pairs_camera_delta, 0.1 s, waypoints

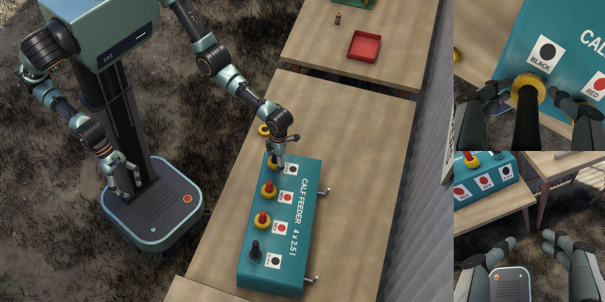R -330 128 1711, 49 80 35, -69 60 -40, 42, tips 0 -31 146, 12 29 147, -12 29 147. L 181 38 1842, 3 58 81, 22 79 -58, 60, tips 0 39 145, 12 -38 146, -12 -38 146. Base. Camera 1685, -3 -58 -81

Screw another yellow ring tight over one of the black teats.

R: position x=+0 y=+0 z=+0 rotation rx=-0.1 ry=-0.1 rz=+0.0 thumb thumb_x=+0 thumb_y=+0 thumb_z=+0 index index_x=+0 index_y=+0 index_z=+0 middle middle_x=+0 middle_y=+1 middle_z=+0 | L: position x=-1 y=+0 z=+0 rotation rx=+0.0 ry=-1.2 rz=-1.6 grip=+1 thumb thumb_x=+0 thumb_y=+1 thumb_z=+0 index index_x=+0 index_y=+0 index_z=+0 middle middle_x=+0 middle_y=-1 middle_z=+0 | base forward=+0 left=+0 turn_left=+0.0
